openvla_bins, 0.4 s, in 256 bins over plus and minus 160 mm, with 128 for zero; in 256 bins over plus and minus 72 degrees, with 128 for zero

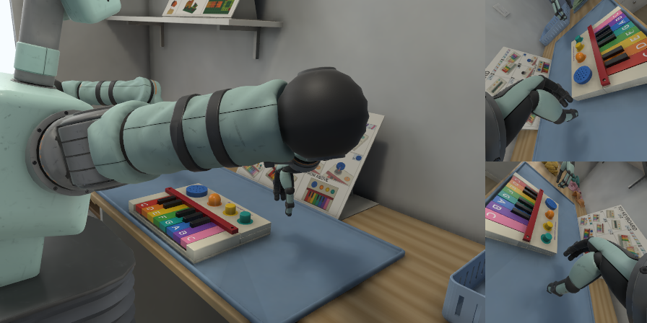R 84 84 838, -5 95 31, -17 -32 93, 60, tips 13 3 104, 17 75 105, 3 75 105. L -191 -8 1156, -4 95 32, -94 -14 31, 15, tips 12 -26 104, 18 -53 105, 3 -53 105. Base. Camera 474, 4 -95 -32

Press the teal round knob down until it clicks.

done
